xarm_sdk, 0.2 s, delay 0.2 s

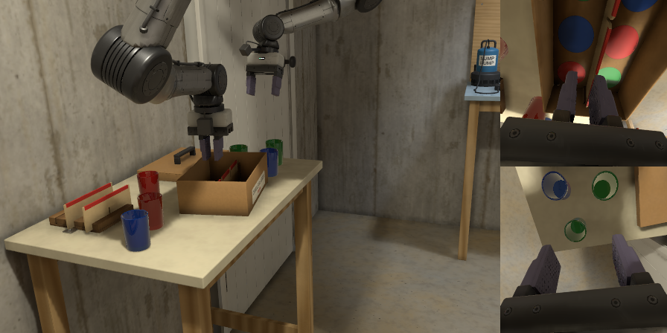R 270 -275 214, 0 31 -95, 100 2 0, 65. L 265 36 115, 1 0 -100, -98 -22 -1, 18. Base. Camera -323 1009 426, 43 -85 -29, -90 -44 -5
right.set_servo_cartesian([269.9, -274.5, 214.5, 179.8, -18.2, 91.4])
right.set_gripper_position(588)
left.set_servo_cartesian([265.1, 35.9, 114.7, -179.7, 0.0, -77.6])
left.set_gripper_position(166)
base.move(0.0, 0.0, 0.0)

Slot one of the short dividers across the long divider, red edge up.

right.set_servo_cartesian([269.9, -274.3, 214.5, 179.8, -18.2, 91.4])
left.set_servo_cartesian([318.4, 114.5, 114.6, -179.9, -0.1, -81.1])
left.set_gripper_position(202)
base.move(0.0, 0.1, 0.0)
